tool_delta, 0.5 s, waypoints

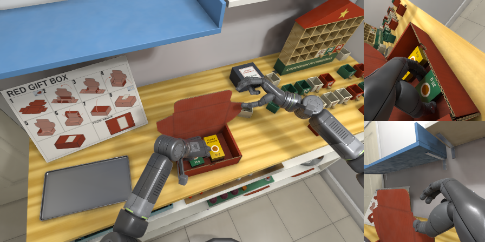R 219 566 491, -92 38 -9, -33 -65 68, 44, tips 15 17 124, 24 76 125, 6 76 125, -10 40 66, -22 39 59. L 65 775 360, -6 97 24, -96 1 -27, 53, tips 15 -12 124, 24 -80 125, 7 -79 126, -10 -43 56, -22 -42 51. Base. Camera 795, 1 83 56, 100 -2 0

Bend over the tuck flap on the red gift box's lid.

R521510553499499500500t500500500i500500500m500499500r500500499l500500500 L504500509503494500512t500505500i500494500m500493500r500503508l501502507 B500500500
